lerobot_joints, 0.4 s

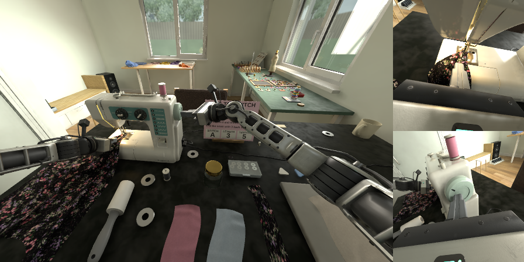R joints 67 13 -61 68 -78 35 -43, 605 107 233, 34 91 -25, 94 -35 1, 0. L joints 85 76 -111 92 15 -16 -103, 572 447 94, 87 0 -50, -3 -100 -5, 0. Torso joints 337. Base. Head 6 34. Camera 127 8 478, 82 8 -56, 10 -99 0
{"right_j1.pos": 67.1, "right_j2.pos": 13.0, "right_j3.pos": -60.7, "right_j4.pos": 67.8, "right_j5.pos": -78.1, "right_j6.pos": 35.1, "right_j7.pos": -43.1, "right_grip.pos": 0, "left_j1.pos": 84.8, "left_j2.pos": 75.7, "left_j3.pos": -111.2, "left_j4.pos": 92.3, "left_j5.pos": 15.2, "left_j6.pos": -15.8, "left_j7.pos": -102.7, "left_grip.pos": 0, "t1.pos": 336.8, "forward.pos": 0.0, "left.pos": 0.0, "turn_left.pos": 0.0, "pan.pos": 5.7, "tilt.pos": 34.4}

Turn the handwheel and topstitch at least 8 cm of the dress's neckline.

{"right_j1.pos": 65.5, "right_j2.pos": 6.5, "right_j3.pos": -56.7, "right_j4.pos": 54.2, "right_j5.pos": -73.0, "right_j6.pos": 39.0, "right_j7.pos": -56.9, "right_grip.pos": 0, "left_j1.pos": 84.7, "left_j2.pos": 75.6, "left_j3.pos": -111.3, "left_j4.pos": 91.9, "left_j5.pos": 15.3, "left_j6.pos": -15.6, "left_j7.pos": -102.7, "left_grip.pos": 0, "t1.pos": 336.5, "forward.pos": 0.1, "left.pos": 0.1, "turn_left.pos": 0.0, "pan.pos": 5.7, "tilt.pos": 34.3}
